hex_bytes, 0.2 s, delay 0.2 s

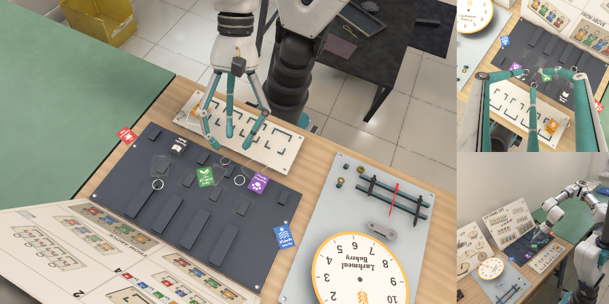R 26 524 329, 0 87 -49, -89 23 40, 49, tips 0 -31 199, 26 16 200, -26 16 200. Camera 644, 3 87 50, 100 -4 0

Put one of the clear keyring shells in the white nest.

7B076888A8666E54D7B95800800800800800800800800800
